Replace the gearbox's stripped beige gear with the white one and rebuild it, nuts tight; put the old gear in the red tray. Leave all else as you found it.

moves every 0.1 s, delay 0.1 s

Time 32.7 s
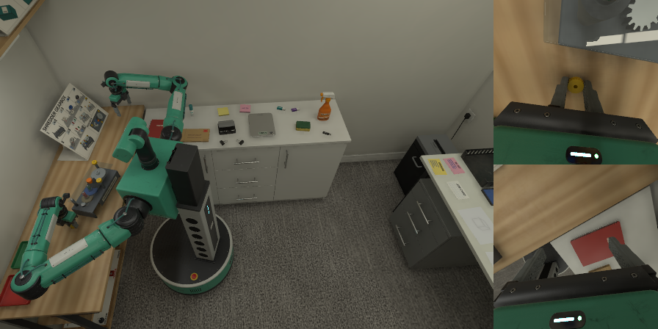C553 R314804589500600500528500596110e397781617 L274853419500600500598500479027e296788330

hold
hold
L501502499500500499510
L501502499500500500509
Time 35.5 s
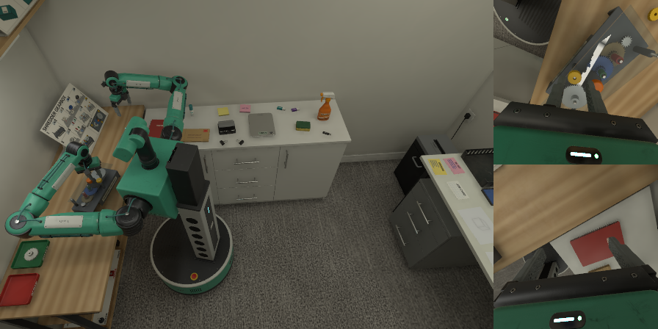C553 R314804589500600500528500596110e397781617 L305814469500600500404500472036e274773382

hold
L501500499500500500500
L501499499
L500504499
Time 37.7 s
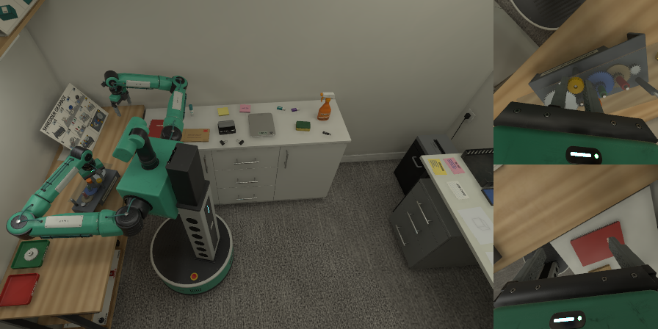C553 R314804589500600500528500596110e397781617 L305822469499600500435499424026e274775382

L501499499501442500500
L501499499501442500500e503487498
L501499499501443500500
L501499499501443500500e503487497
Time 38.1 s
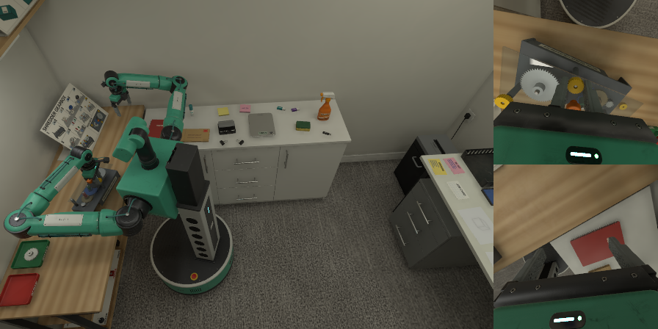C553 R314804589500600500528500596110e397781617 L305822469500600500513500401026e275770382

L501499499501442500500
L501499499501443500500e504485497
L501499498502443500500
L501499498502442500500
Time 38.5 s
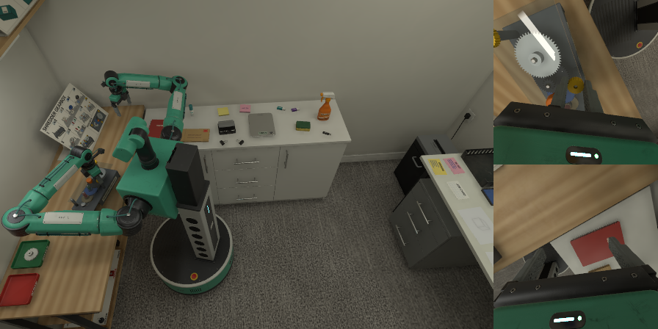C553 R314804589500600500528500596110e397781617 L304822470500600499582499443026e276764381

L501499498501443500500e505485499
L501499498500443500500
L501499498500442500500
L502499498500442500500e507483501
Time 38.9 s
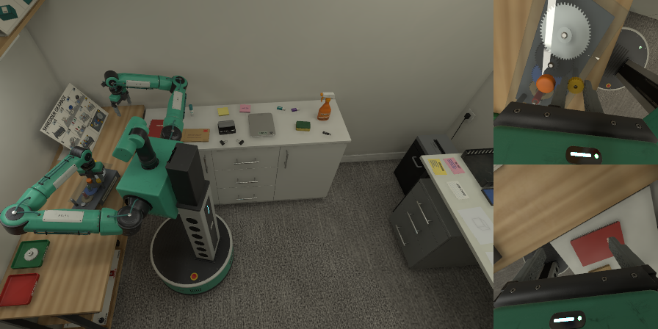C553 R314804589500600500528500596110e397781617 L304822470500600500597500522026e278758381

L502499498500443500500
L502499498501443500500
L502499498501443500500e508481502
L502499498501443500500
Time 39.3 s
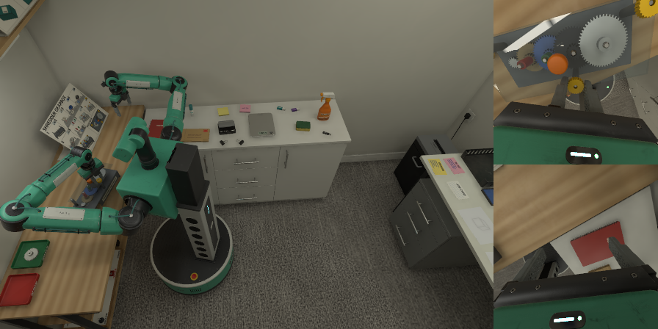C553 R314804589500600500528500596110e397782617 L304822469500600500549500587026e281751381

L502500499501443500500
L502500499501442499500e510481503
L502500499501446499500
L502500499501466500500
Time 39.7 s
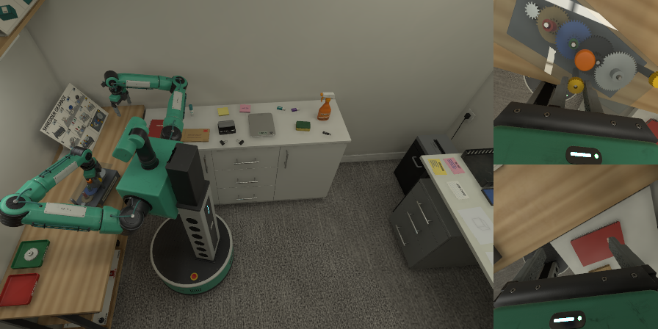C553 R314804589500600500528500596110e397781617 L304822469500600500469500595026e285742382

L502500499501487500500
hold
hold
L502500499501501500510
